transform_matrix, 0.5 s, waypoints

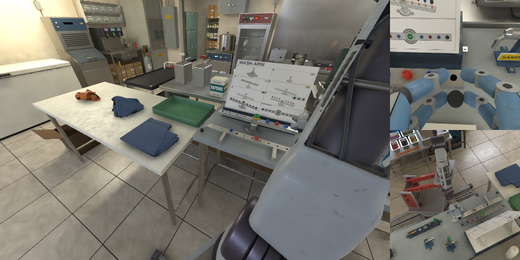R 495 -569 1006, 40 -65 -64, -84 -54 2, 14, tips 18 -15 147, 18 15 147, -18 18 147, -18 -18 147. Base. Head -31 37. Camera 289 145 1388, 69 -41 -60, -52 -86 0
matrix: 0.355 -0.843 0.404 0.495 -0.532 -0.538 -0.654 -0.569 0.768 0.017 -0.640 1.006; gripper: 0.014; thumb: 0.018 -0.015 0.147; index: 0.018 0.015 0.147; middle: -0.018 0.018 0.147; ring: -0.018 -0.018 0.147
base: 0.000 0.000 0.000
head: -0.541 0.643

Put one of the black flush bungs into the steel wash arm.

matrix: 0.322 -0.866 0.383 0.504 -0.550 -0.501 -0.669 -0.573 0.771 0.005 -0.637 1.013; middle: -0.018 0.011 0.145; ring: -0.018 -0.010 0.145
